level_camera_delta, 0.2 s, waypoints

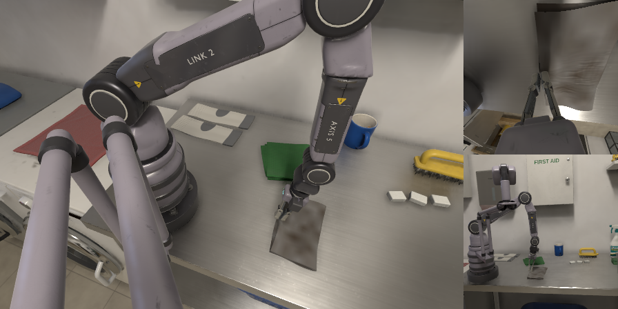R 125 535 320, -20 98 5, 95 21 -23, 3. Camera 569, 0 71 70, 100 0 0

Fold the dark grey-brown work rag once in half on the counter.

R500499500500500500509
